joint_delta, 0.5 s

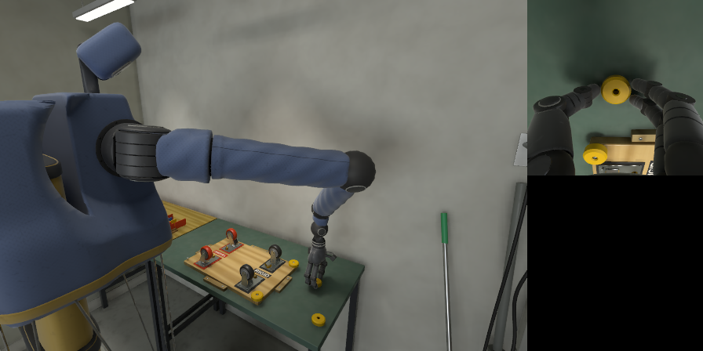R joints 83 45 -121 88 -54 -4 -46, 748 -391 28, 0 0 -100, -100 1 0, 51, tips 0 -37 176, 15 37 178, -15 37 177. Torso joints 930. Base. Camera -248 -880 826, 75 61 -26, 63 -78 -1

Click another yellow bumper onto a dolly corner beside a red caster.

R497500500499504498499492t500504501i500495501m500495501 B500500500
